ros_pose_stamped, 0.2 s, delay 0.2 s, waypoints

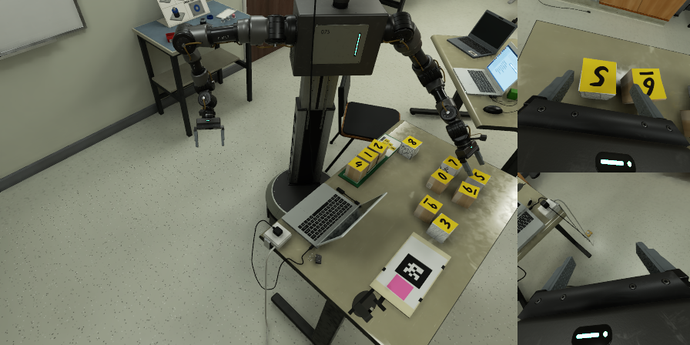R 273 -564 200, 76 4 -64, 5 -100 0, 110. L 387 697 117, 60 47 -65, 62 -78 0, 102. Base. Camera 1428 -369 1259, -67 2 -74, 3 100 0
right_pose: {position: {x: 0.2732, y: -0.5643, z: 0.1999}, orientation: {x: -0.906, y: -0.022, z: -0.422, w: 0.010}}
right_gripper: {position: 0.1100}
left_pose: {position: {x: 0.3868, y: 0.6974, z: 0.1168}, orientation: {x: -0.856, y: -0.299, z: -0.398, w: 0.137}}
left_gripper: {position: 0.1019}
base: {forward: 0.0000, left: 0.0000, turn_left: 0.000}

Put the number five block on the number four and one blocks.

right_pose: {position: {x: 0.2733, y: -0.5642, z: 0.1997}, orientation: {x: -0.906, y: -0.022, z: -0.423, w: 0.010}}
left_pose: {position: {x: 0.3938, y: 0.7108, z: 0.1171}, orientation: {x: -0.847, y: -0.325, z: -0.393, w: 0.150}}
